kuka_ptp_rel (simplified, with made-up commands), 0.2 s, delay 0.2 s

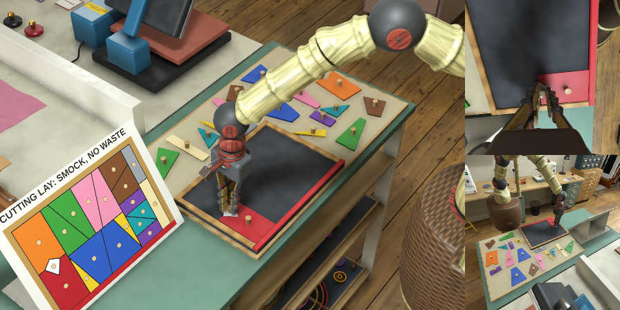R joints -39 22 31 82 0 44 128, 513 388 56, 1 1 -100, -100 -1 -1, 12. Torso joints 243. Base. Camera -300 1231 1354, 50 -52 -69, -73 -69 -1

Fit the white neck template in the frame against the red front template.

PTP_REL {A1 -0.03, A2 0.19, A3 -0.07, A4 -0.18, A5 -0.06, A6 0.19, A7 0.09}
GRIP(24.7)
